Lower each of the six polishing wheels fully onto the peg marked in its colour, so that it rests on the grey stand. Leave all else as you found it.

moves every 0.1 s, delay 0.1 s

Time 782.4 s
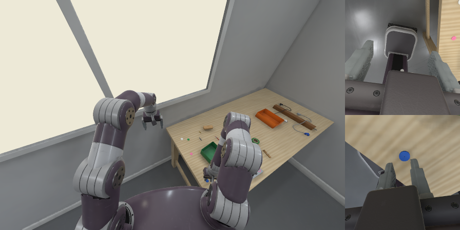C545 R560717312500600500599500488028e567593328 L468648369500600501599500513094e458558308

R501517499
R500513499
R499508499
R499503499
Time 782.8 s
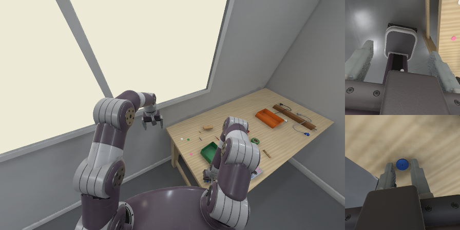C545 R561724311500600500599500488028e568601329 L468648369500600501599500513094e458558308

hold
hold
R500499499500500500497
hold
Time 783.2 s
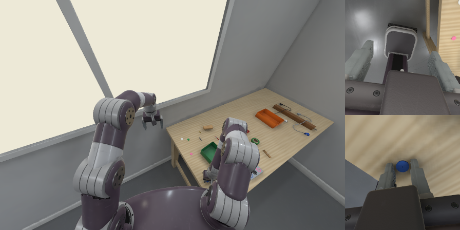C545 R561725311500600500599500488028e568602329 L468648369500600501599500513094e458558308

R499499499500500500497
hold
R499499499500500500497
hold
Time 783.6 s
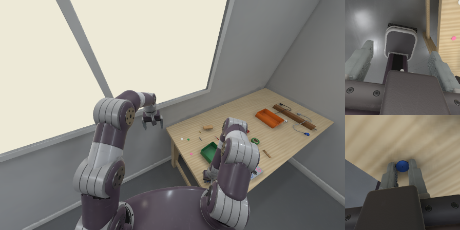C545 R561725311500600500599500488022e568602329 L468648369500600501599500513094e458558308

hold
hold
hold
hold
R500490499500500499495
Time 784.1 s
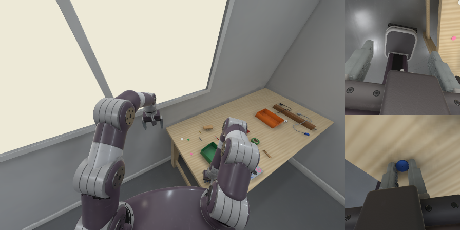C545 R561725311500600500599500488021e568602329 L468648369500600501599500513094e458558308

R501480499
R506468501500500500495
R508470501
R504484500500500500497
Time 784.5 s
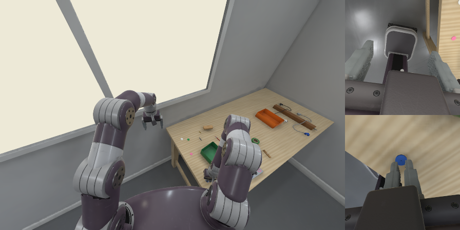C545 R562718312500600500599500488011e569593327 L468648369500600501599500513094e458558308

R500496499
R500499499500500500497
hold
hold
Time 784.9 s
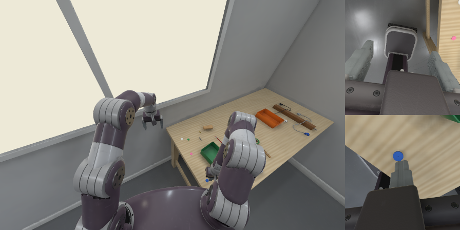C545 R563714312500600500599500488000e569589326 L468648369500600501599500513094e458558308

R497502498500500500528
R494507498
R493513498
R494517498
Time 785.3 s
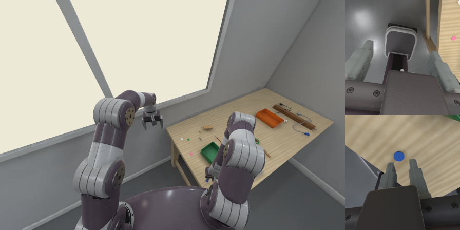C545 R562715312500600500599500488028e569591327 L468648369500600501599500513094e458558308

R496519498
R498518499
R499513499
R500508499
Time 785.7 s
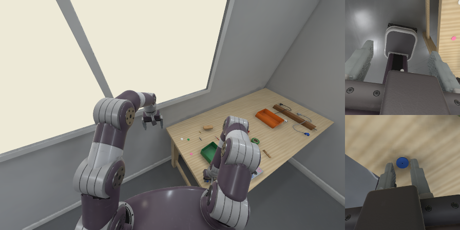C545 R561723311500600499599500488028e568600329 L468648369500600501599500513094e458558308

R500504499
hold
hold
hold
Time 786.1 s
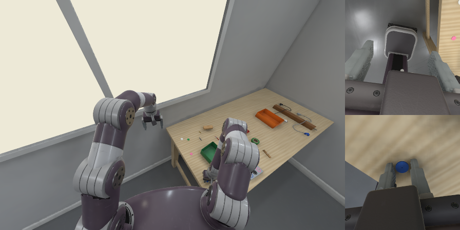C545 R561726312500600500599500488028e568602329 L468648369500600501599500513094e458558308

R499500499500500500497
hold
hold
R499500499500500500497
hold
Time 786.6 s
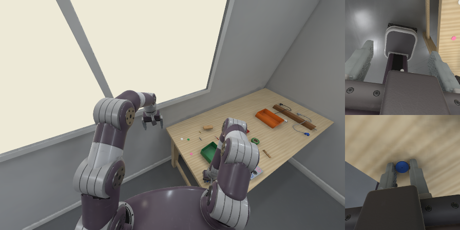C545 R561726312500600500599500487023e568602329 L468648369500600501599500513094e458558308

R499500499500500500497
hold
hold
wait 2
R500489499500500500495
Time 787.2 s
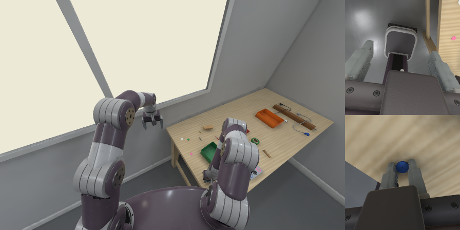C545 R561726312500600500599500487021e568602329 L468648369500600501599500513094e458558308

R502477499
R508464501500500500504
R517457503
R531461506
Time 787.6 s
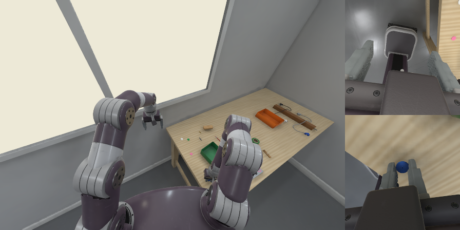C545 R562717312500600500599500488021e569593327 L468648369500600501599500513094e458558308

R543470507500500500500
R551483509
R555492509
R556498508
